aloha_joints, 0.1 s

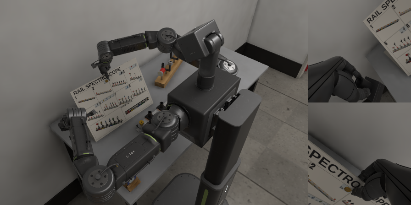R joints 106 -6 -108 55 91 -81 71, 596 65 249, -26 -4 -97, 94 -22 -24, 0, tips 11 31 105, 20 42 105, 4 45 105, -9 36 47, -18 35 43. L joints 88 95 -84 124 72 -61 34, 443 395 229, 1 0 -100, -100 0 -1, 9, tips 15 -23 104, 14 -52 106, 5 -38 52, -8 -36 47, -18 -35 43. Torso joints 776. Base. Camera -297 689 1113, 47 -53 -71, -75 -66 -1
[1.527, 1.657, -1.458, 2.158, 1.262, -1.063, 0.585, 0.12, 0.015, -0.023, 0.104, 0.014, -0.052, 0.106, 0.005, -0.038, 0.052, -0.008, -0.036, 0.047, -0.018, -0.035, 0.043, 1.858, -0.103, -1.882, 0.957, 1.591, -1.417, 1.235, 0.00, 0.011, 0.031, 0.105, 0.020, 0.042, 0.105, 0.004, 0.045, 0.105, -0.009, 0.036, 0.047, -0.018, 0.035, 0.043, 0.776, 0.000, 0.000, 0.000]

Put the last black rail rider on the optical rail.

[1.528, 1.658, -1.457, 2.159, 1.263, -1.064, 0.585, 0.00, 0.016, -0.039, 0.100, 0.015, -0.036, 0.100, 0.005, -0.038, 0.053, -0.008, -0.035, 0.047, -0.018, -0.034, 0.044, 1.859, -0.104, -1.881, 0.955, 1.592, -1.419, 1.236, 0.03, 0.011, 0.030, 0.104, 0.019, 0.044, 0.105, 0.004, 0.047, 0.104, -0.009, 0.036, 0.047, -0.018, 0.035, 0.043, 0.776, 0.000, 0.000, 0.000]
